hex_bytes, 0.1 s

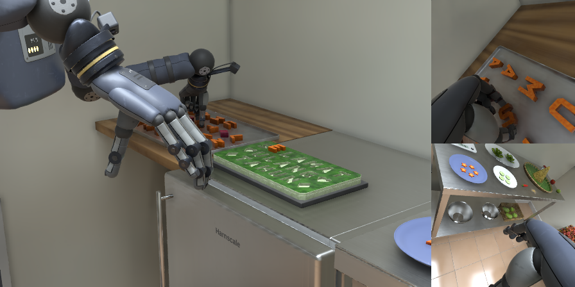R -76 259 713, 0 100 0, 98 0 -21, 96, tips 15 -12 123, 21 106 124, 4 106 125, -13 107 122, -28 104 102. L -56 486 1787, 0 100 0, 27 0 -96, 20, tips 15 -22 124, 15 -71 126, 6 -43 74, -10 -40 66, -21 -39 59. Base. Camera 510, 0 30 95, 100 2 0

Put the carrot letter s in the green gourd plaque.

8008008008008008000008008008008008008008008008008008008008008008008008007B2800800800F3A8007C97F580C83B7F68008007E58018007E87FC8037EA800800800
